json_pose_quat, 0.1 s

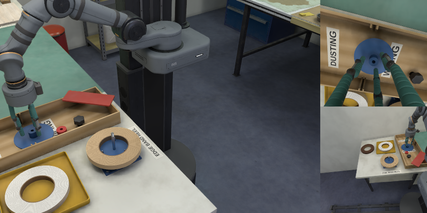R 43 -588 42, 1 0 -100, -82 57 -1, 55. Base. Camera 1052 -700 833, -66 45 -61, 56 83 0
{"arm": {"position": [0.043, -0.588, 0.042], "rotation": [0.002, -0.465, 0.885, -0.003], "gripper": 0.055}, "base": [0.000, 0.000, 0.000]}

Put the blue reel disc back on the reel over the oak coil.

{"arm": {"position": [0.043, -0.588, 0.033], "gripper": 0.016}}
